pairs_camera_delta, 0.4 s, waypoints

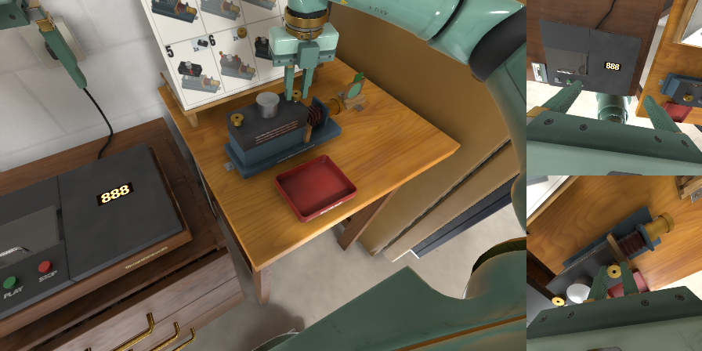R 68 -173 509, 0 59 81, 98 -15 11, 22. L -301 -110 312, 0 58 81, 89 -37 26, 110. Base. Camera 454, 0 -58 -81

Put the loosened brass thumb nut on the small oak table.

R: position x=-1 y=-1 z=-3 rotation rx=+0.4 ry=-31.0 rz=-42.2 grip=-22 | L: position x=+0 y=+0 z=+0 rotation rx=+0.1 ry=+0.0 rz=+0.0
